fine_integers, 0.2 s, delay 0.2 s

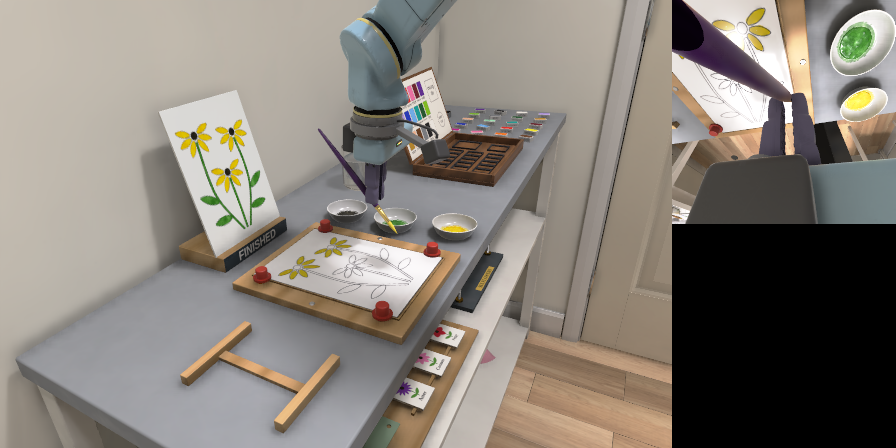R 589 107 96, 7 -2 -100, 1 -100 2, 7. Camera 304 664 355, 48 -76 -44, -86 -51 -5
58868,10675,9627,31236,122,1100,713

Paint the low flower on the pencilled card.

62617,18802,8582,31273,116,1137,11
